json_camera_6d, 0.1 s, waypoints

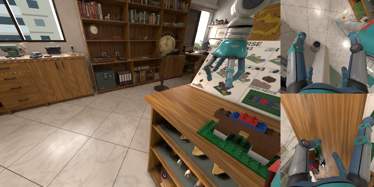R 289 -53 366, 0 88 47, 92 19 -34, 43, tips 0 -28 123, 95 0 110, 0 28 123, -93 0 111. L -399 -145 -182, 1 89 46, 82 -27 51, 126, tips 0 73 123, 73 0 123, 0 -73 123, -73 0 123. Base. Head -35 28. Camera 1094, 0 -89 -46
{"right": {"position": [0.289, -0.053, 0.366], "rotation": [0.389, -0.433, 0.813, 0.921, 0.185, -0.342], "gripper": 0.043, "thumb": [0.000, -0.028, 0.123], "index": [0.095, 0.000, 0.110], "middle": [0.000, 0.028, 0.123], "ring": [-0.093, 0.000, 0.111]}, "left": {"position": [-0.399, -0.145, -0.182], "rotation": [-0.576, -0.373, 0.727, 0.817, -0.269, 0.509], "gripper": 0.126, "thumb": [0.000, 0.073, 0.123], "index": [0.073, 0.000, 0.123], "middle": [0.000, -0.073, 0.123], "ring": [-0.073, 0.000, 0.123]}, "base": [0.000, 0.000, 0.000], "head": [-0.615, 0.480]}

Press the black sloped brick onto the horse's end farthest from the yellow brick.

{"right": {"position": [0.289, -0.053, 0.365], "rotation": [0.389, -0.434, 0.812, 0.921, 0.187, -0.341], "gripper": 0.043, "thumb": [0.000, -0.029, 0.123], "index": [0.096, 0.000, 0.108], "middle": [0.000, 0.028, 0.123], "ring": [-0.097, 0.000, 0.108]}, "left": {"position": [-0.399, -0.145, -0.183], "rotation": [-0.577, -0.378, 0.724, 0.817, -0.267, 0.511], "gripper": 0.126, "thumb": [0.000, 0.073, 0.123], "index": [0.073, 0.000, 0.123], "middle": [0.000, -0.073, 0.123], "ring": [-0.073, 0.000, 0.123]}, "base": [-0.015, 0.002, -0.032], "head": [-0.599, 0.482]}
